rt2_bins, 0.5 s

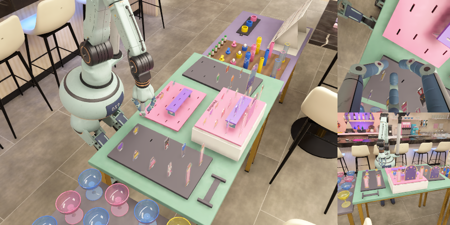R 286 -99 90, 0 1 -100, 100 -1 -1, 24, tips 0 -21 147, 17 10 146, -17 10 147. Base. Camera 859 -901 1019, -35 63 -69, 87 50 1

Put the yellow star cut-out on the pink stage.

0 133 76 118 127 126 126 211 128 128 128 128 128 128 128 128 128 128 128 128
